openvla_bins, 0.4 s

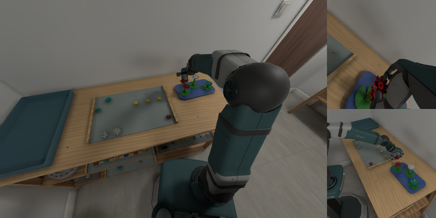R 140 -185 754, 5 60 79, -12 -79 61, 20, tips 17 22 106, 17 71 108, 6 45 63. Camera 616, 0 -61 -80

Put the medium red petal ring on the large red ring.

141 128 137 128 132 132 13 128 128 128 128 128 128 128 128 128
